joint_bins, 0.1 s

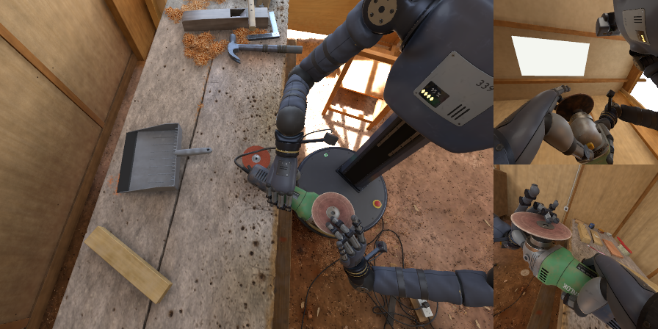R joints 11 25 -21 124 40 -70 11, 463 -77 132, 4 33 -94, 85 49 21, 34, tips 25 23 123, 20 77 125, 3 68 125, -13 65 121, -27 84 110. L joints 34 33 -74 73 19 83 40, 432 34 180, 2 -99 14, -2 -14 -99, 96, tips 15 9 123, 25 -133 108, 2 -90 126, -16 -89 124, -36 -121 88. Torso joints 720. Camera 659 -17 793, -23 -31 -92, -77 63 -1

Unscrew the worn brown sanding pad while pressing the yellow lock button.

126 128 128 130 125 129 129 51 128 128 128 128 128 128 128 128 128 128 128 128 128 128 128 123 128 131 130 130 128 120 240 127 127 128 128 128 128 128 128 128 128 128 128 128 128 128 128
